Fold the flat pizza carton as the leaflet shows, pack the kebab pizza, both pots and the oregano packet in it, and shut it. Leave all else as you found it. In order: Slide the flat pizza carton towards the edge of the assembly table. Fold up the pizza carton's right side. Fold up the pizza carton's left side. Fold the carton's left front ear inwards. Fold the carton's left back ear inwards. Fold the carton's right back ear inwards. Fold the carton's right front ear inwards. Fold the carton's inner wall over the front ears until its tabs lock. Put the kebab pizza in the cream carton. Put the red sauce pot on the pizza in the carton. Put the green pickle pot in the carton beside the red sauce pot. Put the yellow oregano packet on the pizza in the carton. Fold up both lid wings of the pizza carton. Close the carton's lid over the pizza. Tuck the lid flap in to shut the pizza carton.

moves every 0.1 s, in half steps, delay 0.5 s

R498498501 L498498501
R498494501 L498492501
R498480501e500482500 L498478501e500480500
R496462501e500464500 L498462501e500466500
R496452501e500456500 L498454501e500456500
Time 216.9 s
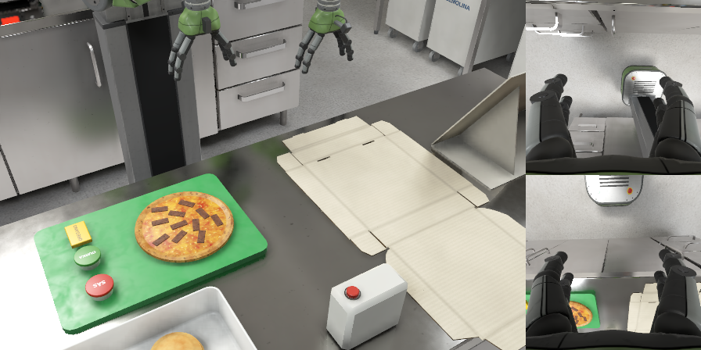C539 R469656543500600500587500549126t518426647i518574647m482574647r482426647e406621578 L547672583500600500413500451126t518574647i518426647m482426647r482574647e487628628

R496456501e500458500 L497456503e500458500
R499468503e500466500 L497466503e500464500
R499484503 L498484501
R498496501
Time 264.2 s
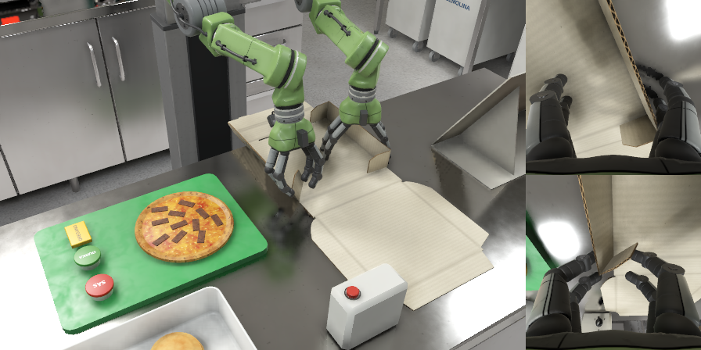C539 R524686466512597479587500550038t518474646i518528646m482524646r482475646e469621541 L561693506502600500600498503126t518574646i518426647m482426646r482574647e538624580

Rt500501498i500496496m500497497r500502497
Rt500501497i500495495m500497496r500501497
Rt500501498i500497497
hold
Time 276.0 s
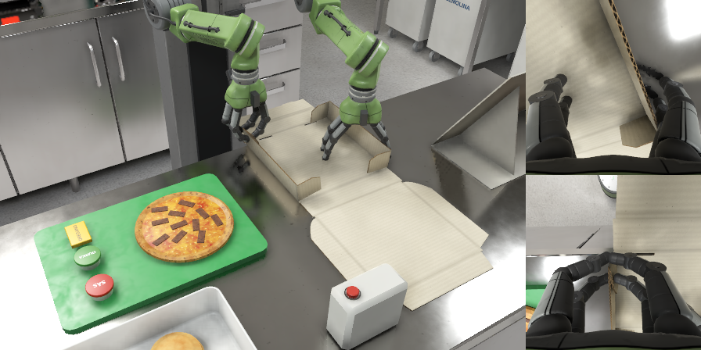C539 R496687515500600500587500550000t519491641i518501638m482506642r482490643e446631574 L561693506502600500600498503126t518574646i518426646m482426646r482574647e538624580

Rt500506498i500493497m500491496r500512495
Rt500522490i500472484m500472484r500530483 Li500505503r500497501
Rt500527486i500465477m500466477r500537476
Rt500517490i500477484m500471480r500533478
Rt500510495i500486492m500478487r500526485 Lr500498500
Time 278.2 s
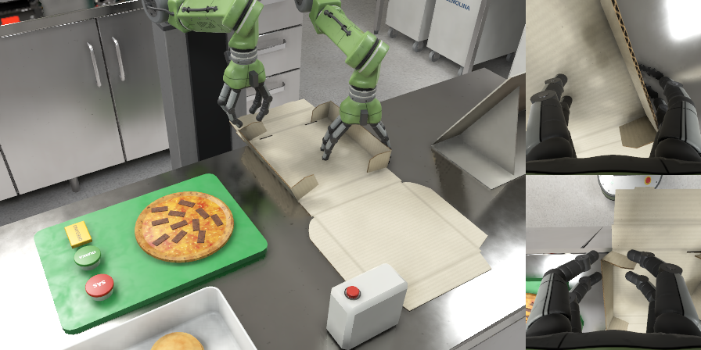C539 R495677519500600500587500550039t519472646i518527647m482527647r482474647e445628575 L561693506501600500600499503126t518574646i518426647m482426646r482574646e538624580

hold
hold
hold
R494498513500486500500t500494500i500506500m500506500r500494500 Lr500498501
R489496523500472500500t500488500i500511500m500511500r500489500
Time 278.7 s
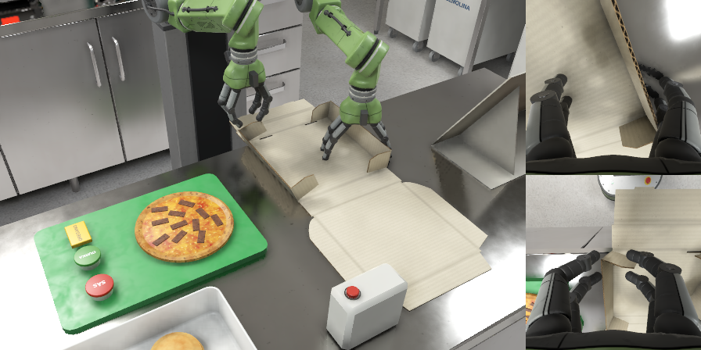C539 R495677519500600500587500550036t519474646i518526647m482527647r482474647e445628575 L561693506502600500600498503126t518574646i518426647m482426646r482575646e538624580

R489496529500464500500t500485500i500516500m500515500r500485500
R489496529500462500500e480488522 Lm500505502e494506502
R489496529500464500500i500507500r500493500
R488496527500464500500m500503500 Li500505502
R488498527500464500500
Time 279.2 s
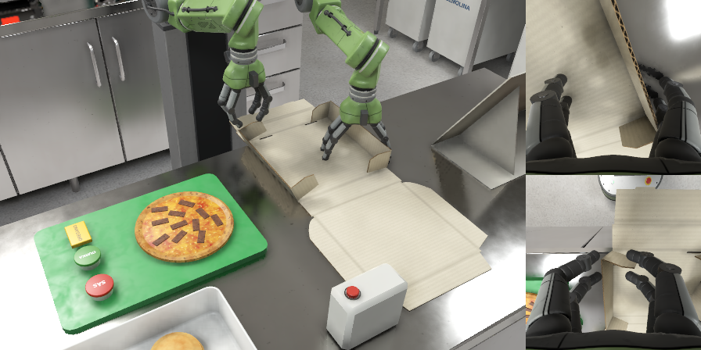C539 R494676520500600500583500556043t519470646i518529647m482529647r482471647e443628577 L561693506501600500600499503126t518574646i518426646m482426646r482574647e538624580

R488500525500464500500
R487502524500464500500
R486504522500464500500
R486506522494466502500
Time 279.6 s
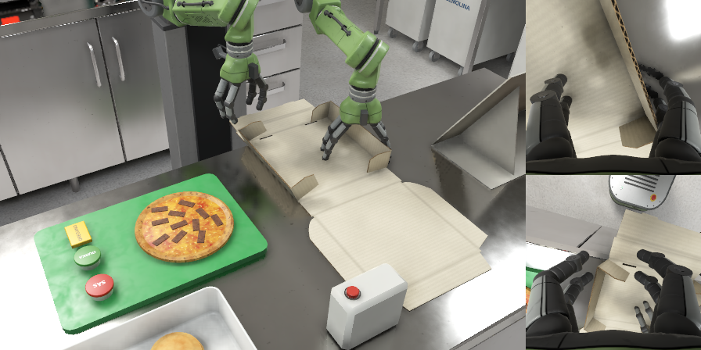C539 R492676526500600500566500576069t519458646i518543647m482542647r482458647e439626582 L561693506502600500600498503126t518574646i518426647m482426647r482574647e538624580

R488508519488468502500 Li500506502
R487510517484468501500
R487512517483468500500
R486514515483468500500e460514526 Lm500505502e494502502
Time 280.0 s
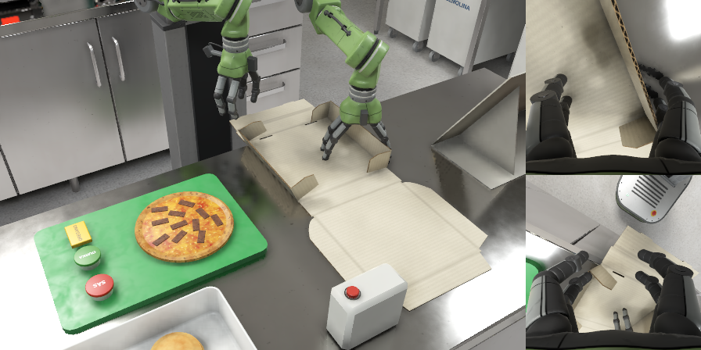C539 R490676531500600500543500590069t519458646i518543647m482543647r482457647e435625586 L561693506502600500600498503126t518574646i518426647m482426647r482574647e538624580

R486516513483470500500e460520525 Le494500502
R487518511482470502500e459520523 Le494500502
R487518511482468502500e457516521 Le494500502
R488518508481468500500
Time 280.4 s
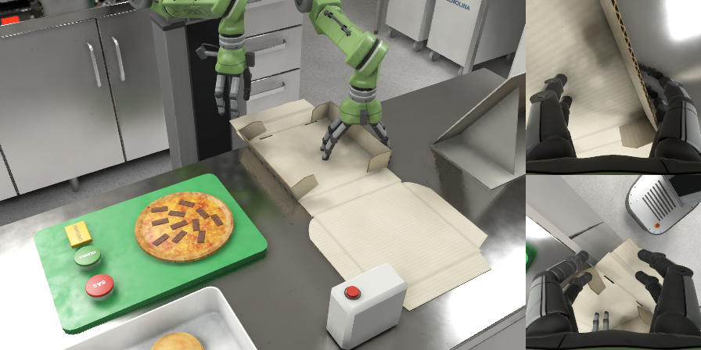C539 R487677534500600492523508597069t519458646i518543647m482543647r482457647e430625590 L561693506502600500600498503126t518574646i518426646m482426647r482574647e538624580

R488520508483470500500
R487532511485476501500
R487546511490482501500
R492554507494490500500
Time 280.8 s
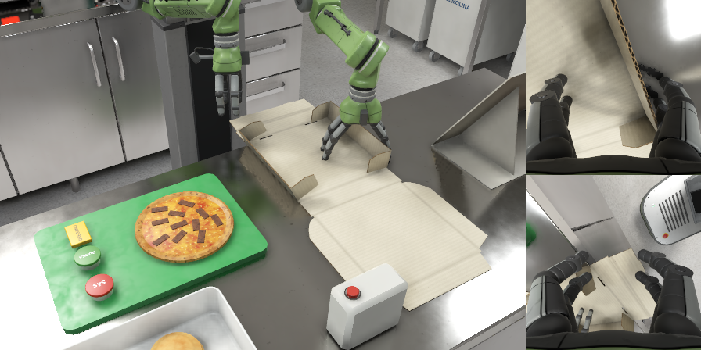C539 R485680537503598480500520598069t519458646i518543647m482543647r482457647e422628596 L561693506501600500600499503126t518574646i518426646m482426647r482574647e538623580

R497552499
R509532484
R517510471 Li500505502
R521498463
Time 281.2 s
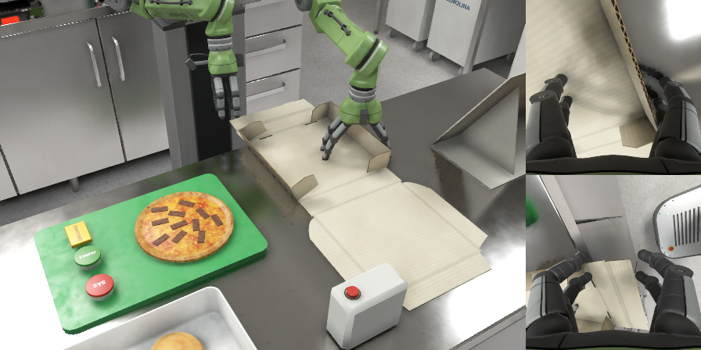C539 R482687539508594468478533592069t519458646i518543647m482543647r482457647e411629600 L561693506502600500600498503126t518574646i518426647m482426647r482574647e538623580

R520496466
R514482478497500499500
R506468492493500498500
R502460499492500496500
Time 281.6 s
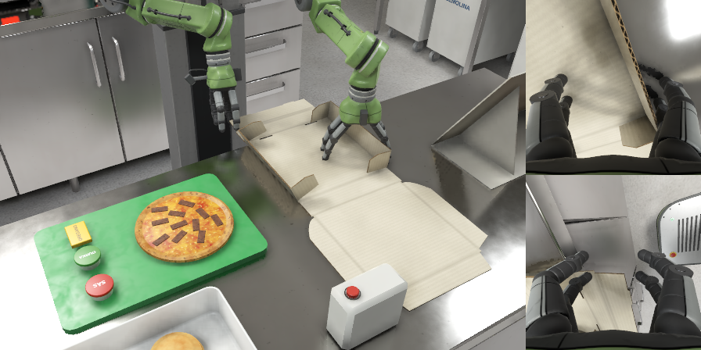C539 R482695537509594466475535590069t519458646i518543647m482543647r482457647e413632600 L561693506502600500600498503126t518574646i518426647m482426647r482574647e538623580

R500460500493500498500m500496500 Lm500505501
R501460497m500496500
R504462494503500501500
R506468487511502502500m500497500
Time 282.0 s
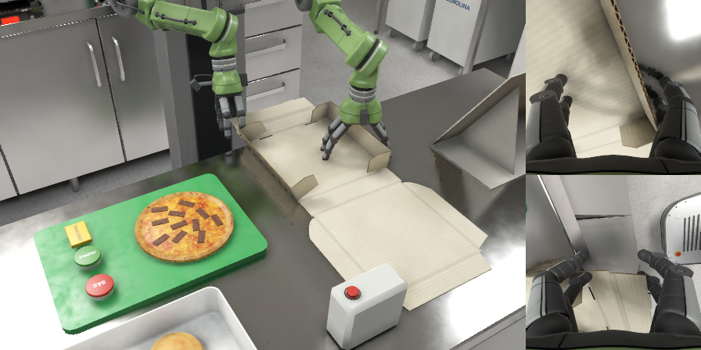C539 R486693531510593466475536590069t519458646i518543647m482546647r482457647e417633598 L561693506501600500600499503126t518574646i518426646m482426647r482574647e538623580

R511472482521500505500t500498501i500501500m500498500r500499500 Li500505502
R512478479528500507500t500498500 Lm500504502
R513482476530498508500t500497500i500503500m500500499r500497500
R514486474533498510500t500497500i500503500m500501500r500497500
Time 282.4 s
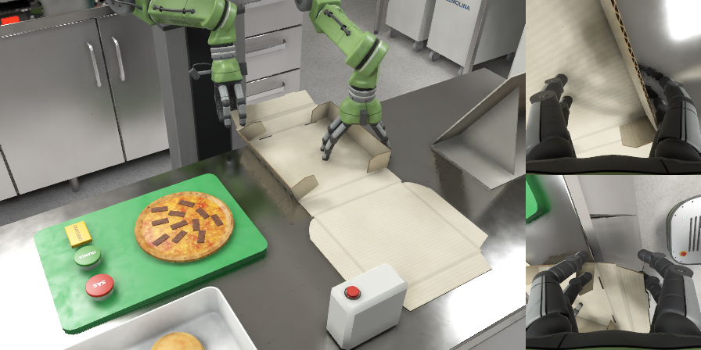C539 R486685531511592462475539589069t519458646i518543647m482544647r482457647e417631598 L561693506502600500600498503126t518574646i518426647m482427646r482574647e538623580

R514490474533498510500i500503500m500501500r500497500
R514490474533498510500t500497500i500504500m500502500r500496500 Lm500504502r500498500
R514492474533496510500e562490428 Le494512506
R513496476533496510500t500498500m500501500r500497500
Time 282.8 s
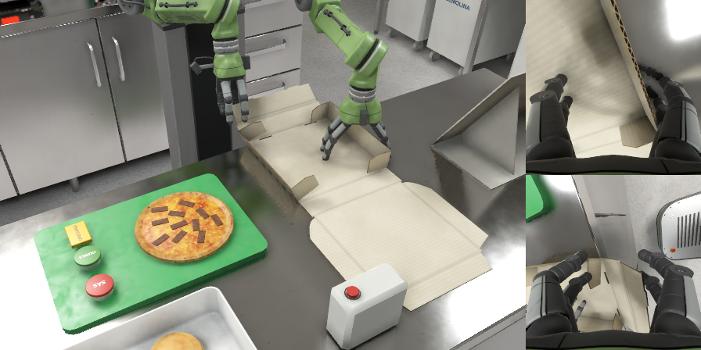C539 R487680528507596474474527593071t519456647i518543647m482544647r482457647e425631594 L561693506502600500600498504126t518574646i518426647m482427646r482574647e538623580

R511500482531498510500
R508502487531500510500 Lr500500501
R508504487531500510500 Lr500501500
R508504487531498510500m500498500e542452432 Le496502501
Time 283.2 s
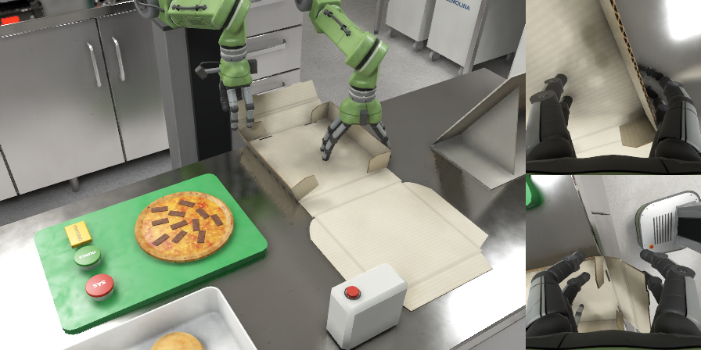C539 R490678522500600501471500596079t519452647i518548647m482549647r482453647e442628578 L561693506502600500600498504126t518574646i518426647m482426647r482573647e538623580

R509504489531496510500e542448432
R515502488524488509500m500497500e543452441 Le494508502
R519502487515476506500
R523498488510470505500m500496500
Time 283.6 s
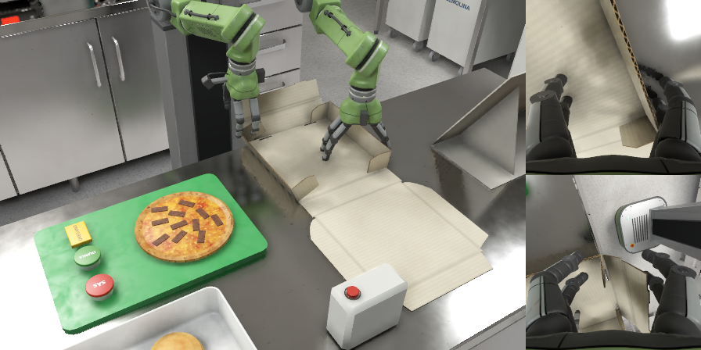C539 R492678519493598521470478593082t519451647i518549647m482551647r482451647e450624567 L561693506501600499600499504126t518574646i518426646m482426647r482573647e538624580

R524496485508470504500t499499500 Lm500504501
R525496481505476502500
R523496475503486503500m500496500
R522496471503494501500
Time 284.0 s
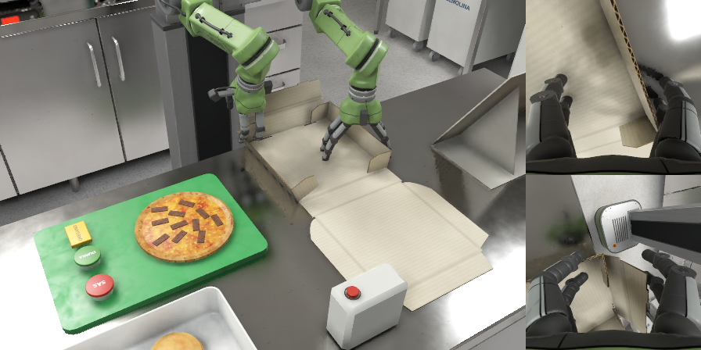C539 R494679517485590541469457585082t519451647i518549647m482551646r482451647e459614554 L561693506502600499600498504126t518574646i518426647m482426647r482574646e538623580

R521498469500498500500t500498499m500496500 Lr500499501
R519502470497500497500
R519506470492500494500 Lr500499501
R517508471484500491500
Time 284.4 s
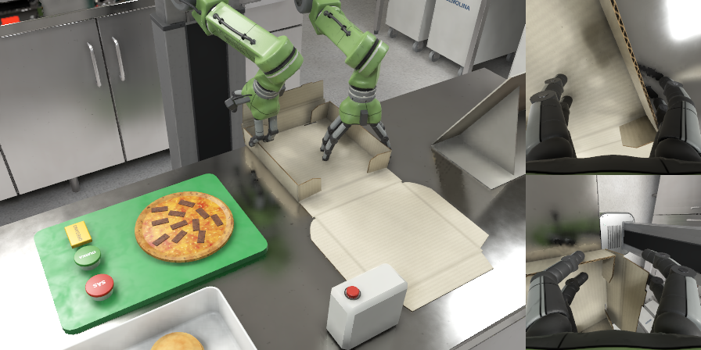C539 R498679513474587542454450574081t518451647i518549647m482551646r482451647e467608546 L561693506501600500600499504126t518574646i518426647m482426647r482574646e538624580

R516512473478500486500m500493501 Lm500503501
R514516478475500483500m500489501 Lr500497501
R511518483472500480500t499498501m500486502
R505524490470500481500m500484502 Lm500502501r500496501
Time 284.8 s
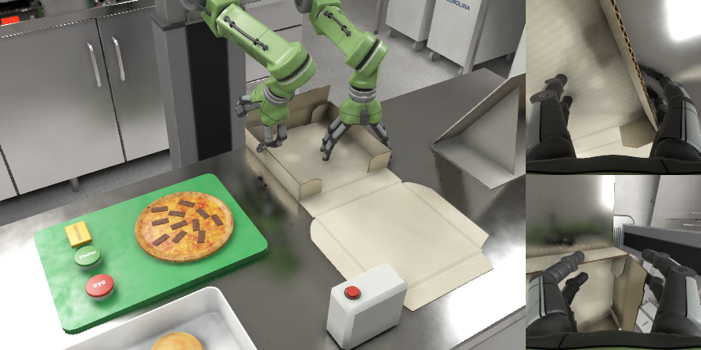C539 R503679506473587542452450572082t519451646i518549647m482552646r482451647e473606539 L561693506502600500600498504126t518574646i518426647m482427646r482575646e538624580

R503526497471500483500t500502501i500496500m500491502r500504500
R501520502481500488500t500506500i500490500m500489501r500510500 Lm500502502
Rt500507500i500489500m500487501r500511500 Lr500499501
Rt500506500i500491500m500484501r500510500 Lm500501501r500501500
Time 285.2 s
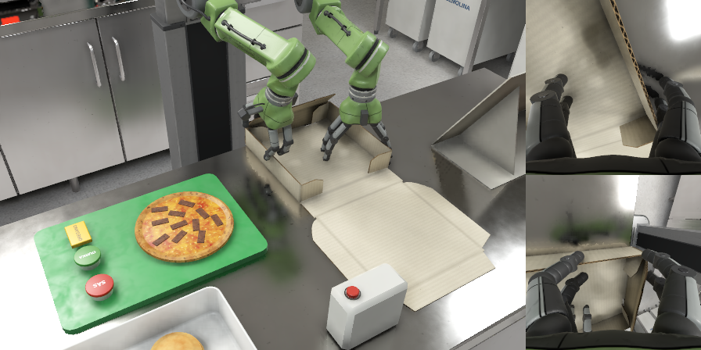C539 R506681500482594529448466578082t519451646i518549647m482557645r482451647e469613543 L561693506502600500600498505126t518574646i518426647m482427647r482575646e538624580

R499512504496500499500t500502500i500498500m500485501r500503500 Li500503501r500502499
Rt500499500i500503500m500487501r500497500
Rt500497500i500507500m500489501r500493500 L500508506
Rt500496500i500507500m500490501r500493500 L502492506m500501500
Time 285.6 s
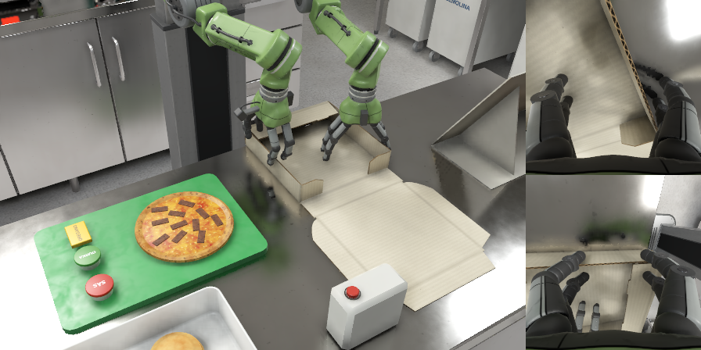C539 R507683499491598515446483582075t519453647i518545647m482555646r482455647e465619549 L561693506502600500600498505126t518574646i518427647m482427647r482572647e538624580

Ri500505500m500491501r500495500 L504474505502502495500i500503501m500500499
Rt500496500i500503500m500492501r500497500 L508458504i500501500
Ri500503500r500497500 L510452505499500498500t500496500i500501499m500501499r500496500
R498510505 L506448504500486500500t500491500i500506499m500507499r500491500
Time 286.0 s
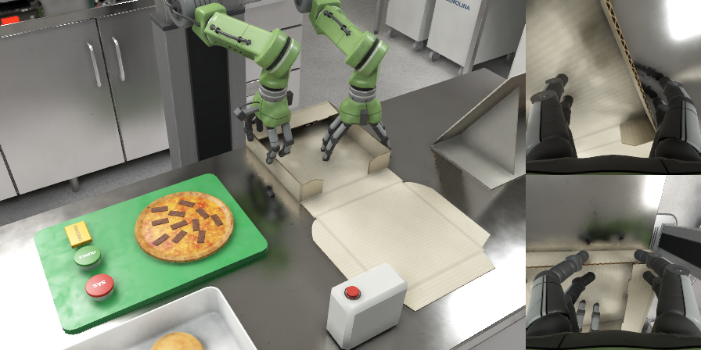C539 R507683499492599515445483582065t519457647i518539647m482555646r482461647e465620549 L561693506502600499600498504126t518573646i518427647m482427648r482573647e538624580

L496444501500472500500t500488500i500510499m500512500r500488500
L490450508502474499500t500489500i500510499m500511500r500488500
Rm500492502 L489460517t500492500i500511500m500512500r500488500
Ri500501500 L486474528501510502500t500495500i500512500m500512500r500488500
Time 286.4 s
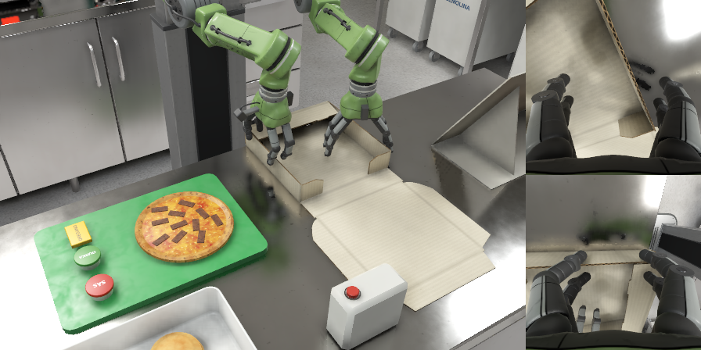C539 R508683498492599515445483582076t519454647i518546647m482556645r482454647e465620549 L562687506503600500600497504126t518573646i518430648m482428647r482574646e538624581

Rr500499500 L486484539501528502500t500496500i500512500m500512500r500488500
L485490548501536502500t500495500i500512500m500512500r500488500
L483490548501538502500t500493500i500512500m500512500r500488500
Rt499500500i500498500m500490501r500502500 L483492548503538503500t500491500i500512500m500512500r500488500
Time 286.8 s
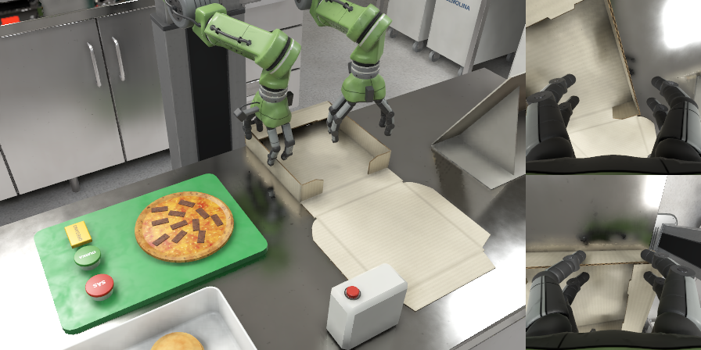C539 R508683498492599515445483582078t519453647i518547647m482556645r482453647e465620549 L561676508504600501598496519102t518559647i518441647m482440647r482559647e537622582

Ri500497500m500489501r500503500 L485492548503538503500t500491500i500512500m500512500r500488500
Rm500489501 L485492548501538502500t500491500i500512500m500512500r500488500
Ri500499500r500501500 L485494548501538502500t500491500i500505500m500505500r500495500
Ri500501500m500490502r500499500 L482496544501536504500t500488500i500505500m500505500r500495500
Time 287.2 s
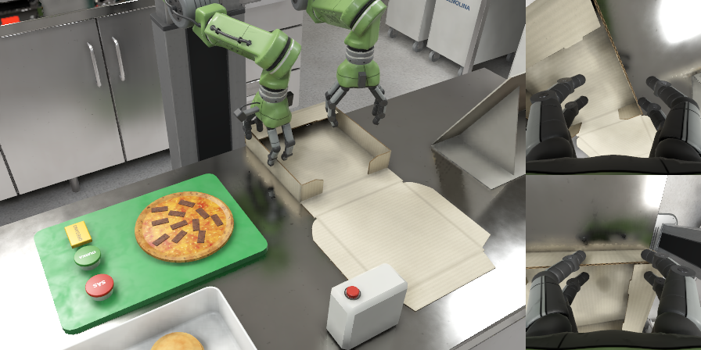C539 R508683498492599515445483582079t519453647i518548647m482556646r482452647e465620549 L559673514503600500600497503084t518554647i518454647m482454647r482546647e535626588

Rt500499500m500491502 L480498539499536504500t500488500
Ri500502500r500498500 L479500531498536505500t500497499i500508498m500508498r500492498
L479502526498538505500t500488496i500521493m500522493r500479493
Rm500492501 L478504522496538506500t500498500i500502500m500502500r500498500
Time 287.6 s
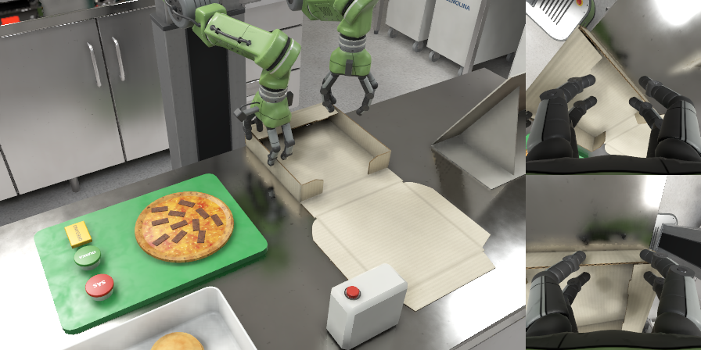C539 R508683498492599515445483582077t518453647i518546647m482556645r482454647e465620549 L555671525502600499597498475058t518542647i518468647m482468647r482532647e533629596

L476506521496536506500t500490498i500508498m500508498r500492498
L476506521496536506500t500503502i500488503m500488503r500512503
Ri500501500r500499500 L475506519496538506500
L479510518493536505500e493506523
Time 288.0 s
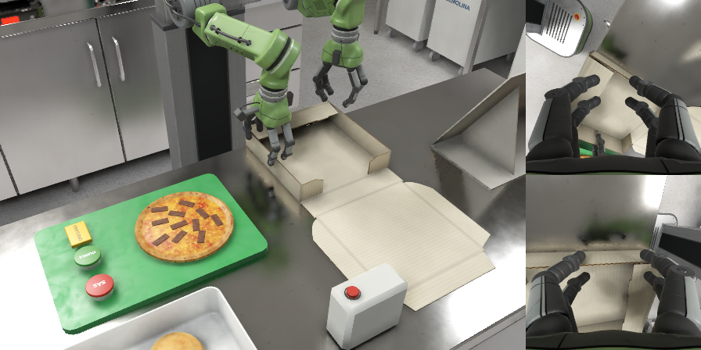C539 R508683498492599515445483582078t519453647i518547647m482556646r482453647e465620549 L550671533498600498585500447037t518530646i518476646m482476646r482524645e530633605

L482516517495534504500i500496501r500504501
L486530513497524503500
L489546510
L494554506
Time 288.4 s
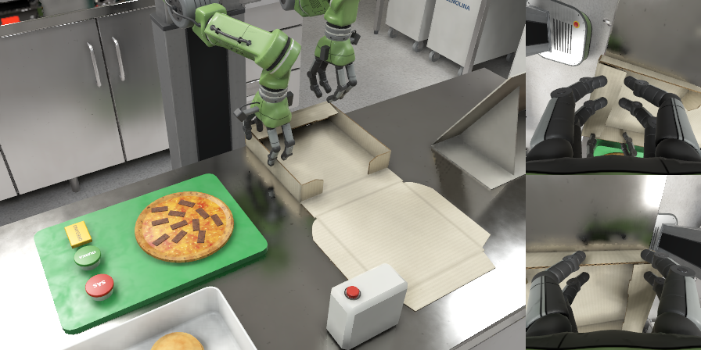C539 R508683498492599515445483582078t519453647i518547647m482556645r482453647e465620549 L546672537494600496569501428024t518522645i518483644m482482644r482517644e529635610

L499556503498500501500
Rt500498500i500502500m500496501r500498500 L498552505
Rt500498499 L497552510t500501502i500503500m500502500r500497500
L496536508t500502501i500505500m500504500r500495500
